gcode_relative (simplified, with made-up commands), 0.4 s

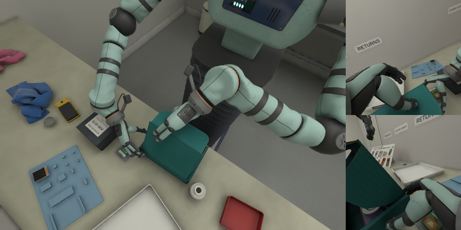R 491 -104 65, -37 70 -62, 89 46 0, 68, tips 12 -1 105, 17 79 105, 3 79 105. L 454 -50 208, 19 -43 -89, -98 -1 -20, 49, tips 13 -9 105, 18 -71 105, 3 -71 105. Base. Camera 611 58 638, -42 -22 -88, -55 83 6

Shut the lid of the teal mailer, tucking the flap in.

T1 G91 G1 X-0.4 Y0.2 Z0.2 A0.0 B0.0 C0.0 S67.7
T2 G91 G1 X-11.6 Y-0.3 Z-30.4 A-0.1 B-0.4 C-0.1 S0.0
T2 M100 (thumb) 2.4 -32.7 -7.6
T2 M100 (index) -1.0 23.9 -3.7
T2 M100 (middle) -0.2 15.0 -3.1
